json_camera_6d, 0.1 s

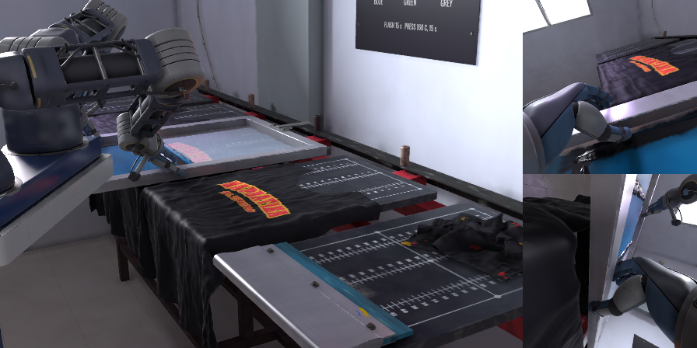R -219 -11 1586, 67 50 55, -52 -21 83, 53, tips 13 7 104, 17 72 105, 4 72 105, -11 73 102. L -506 -116 1935, 42 60 68, 59 38 -71, 53, tips 13 -6 104, 18 -72 105, 3 -73 105, -11 -73 103. Camera 1379, -3 -95 -30
{"right": {"position": [-0.219, -0.011, 1.586], "rotation": [-0.528, 0.840, -0.123, -0.520, -0.206, 0.829], "gripper": 0.053, "thumb": [0.013, 0.007, 0.104], "index": [0.017, 0.072, 0.105], "middle": [0.004, 0.072, 0.105], "ring": [-0.011, 0.073, 0.102]}, "left": {"position": [-0.506, -0.116, 1.935], "rotation": [0.687, -0.700, 0.194, 0.590, 0.381, -0.712], "gripper": 0.053, "thumb": [0.013, -0.006, 0.104], "index": [0.018, -0.072, 0.105], "middle": [0.003, -0.073, 0.105], "ring": [-0.011, -0.073, 0.103]}}

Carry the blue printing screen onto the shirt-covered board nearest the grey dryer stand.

{"right": {"position": [-0.201, -0.014, 1.594], "rotation": [-0.522, 0.845, -0.118, -0.504, -0.194, 0.841], "gripper": 0.053, "thumb": [0.013, 0.007, 0.104], "index": [0.018, 0.073, 0.105], "middle": [0.004, 0.072, 0.105], "ring": [-0.011, 0.073, 0.102]}, "left": {"position": [-0.461, -0.123, 1.955], "rotation": [0.687, -0.700, 0.194, 0.590, 0.382, -0.711], "gripper": 0.053, "thumb": [0.013, -0.005, 0.105], "index": [0.018, -0.073, 0.105], "middle": [0.003, -0.073, 0.105], "ring": [-0.011, -0.074, 0.102]}}
